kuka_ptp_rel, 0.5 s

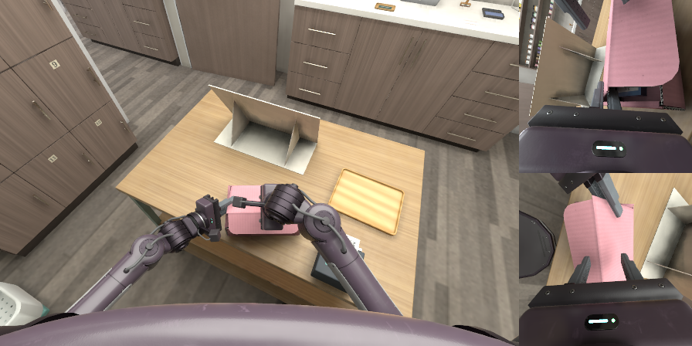R joints -1 10 -32 113 -28 -80 149, 429 0 959, 39 21 -90, 91 3 41, 57. L joints -13 32 -23 98 -17 3 128, 476 95 910, 69 -64 -34, -46 -3 -89, 6. Torso joints 864. Base. Camera 125 3 1565, 58 2 -82, 3 -100 0

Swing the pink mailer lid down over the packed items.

R: PTP_REL {A1 -0.67, A2 -1.20, A3 1.96, A4 -0.17, A5 -1.48, A6 0.03, A7 -1.76}
L: PTP_REL {A1 -0.07, A2 0.14, A3 0.38, A4 0.73, A5 -1.55, A6 -2.56, A7 2.68}
L: GRIP(42.1)
